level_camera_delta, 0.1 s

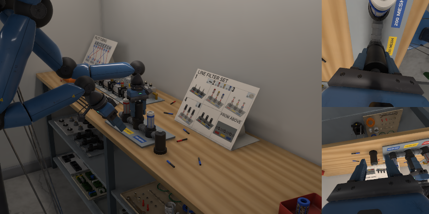R -167 545 1244, 47 82 33, -58 0 81, 53. L -109 617 1555, 0 100 0, -87 0 -50, 47. Base. Camera 711, 0 35 94, 100 0 0

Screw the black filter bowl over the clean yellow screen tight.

R500500500 L500500500500559500489 B500500500
